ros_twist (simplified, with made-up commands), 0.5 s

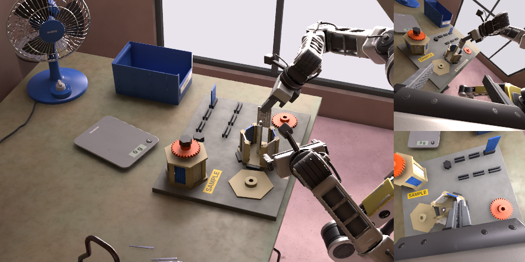R 390 -268 866, 46 -23 -86, -44 -90 0, 3. L 407 69 987, -4 -87 -50, -98 -7 21, 110. Base. Camera 774 1216 2006, -10 -77 -63, -99 13 -1

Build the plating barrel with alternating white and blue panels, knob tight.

right_twist: {linear: {x: 0.000, y: 0.000, z: -0.104}, angular: {x: 0.00, y: 0.00, z: 0.00}}
right_gripper: {position: 0.000}
left_twist: {linear: {x: 0.000, y: 0.000, z: 0.000}, angular: {x: 0.00, y: 0.00, z: 0.00}}
left_gripper: {position: 0.110}
cmd_vel: {linear: {x: 0.000, y: 0.000}, angular: {z: 0.000}}
